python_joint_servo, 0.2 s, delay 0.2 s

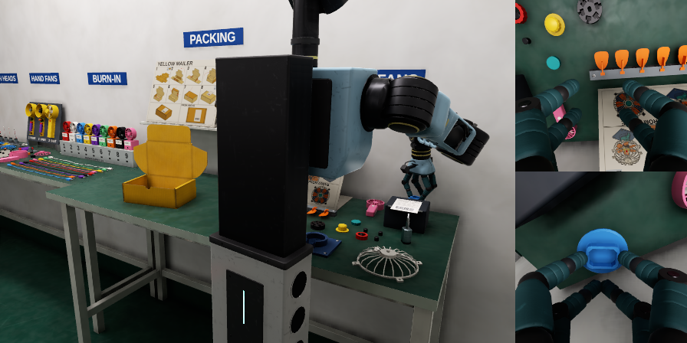R joints 65 19 -68 61 56 -85 -31, 606 -142 71, 13 -5 -99, 36 93 0, 31, tips 19 -22 131, 19 25 131, -19 6 130, -19 -6 130. L joints 68 37 -73 120 76 -101 -9, 378 93 157, 0 0 -100, -4 100 0, 44, tips 19 30 131, 19 -30 132, -19 -30 131, -19 29 131. Torso joints 718. Base. Camera -709 -475 455, 76 61 -24, 63 -78 0
right.servo_j([1.142, 0.324, -1.188, 1.063, 0.983, -1.488, -0.540])
right.gripper.move(0.031)
right.move_thumb(0.019, -0.022, 0.131)
right.move_index(0.019, 0.025, 0.131)
right.move_middle(-0.019, 0.006, 0.130)
right.move_ring(-0.019, -0.006, 0.130)
left.servo_j([1.182, 0.654, -1.270, 2.097, 1.333, -1.768, -0.154])
left.gripper.move(0.044)
left.move_thumb(0.019, 0.030, 0.131)
left.move_index(0.019, -0.030, 0.132)
left.move_middle(-0.019, -0.030, 0.131)
left.move_ring(-0.019, 0.029, 0.131)
torso.move(0.718)
base.move(0.000, 0.000, 0.000)

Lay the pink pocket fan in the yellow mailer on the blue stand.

right.servo_j([1.170, 0.336, -1.187, 1.091, 1.005, -1.523, -0.529])
right.gripper.move(0.016)
right.move_thumb(0.019, -0.017, 0.130)
right.move_index(0.019, 0.017, 0.129)
right.move_middle(-0.019, 0.000, 0.127)
right.move_ring(-0.019, 0.000, 0.127)
left.servo_j([1.182, 0.653, -1.270, 2.099, 1.333, -1.769, -0.151])
left.move_thumb(0.019, 0.030, 0.132)
left.move_middle(-0.019, -0.031, 0.132)
left.move_ring(-0.019, 0.030, 0.131)
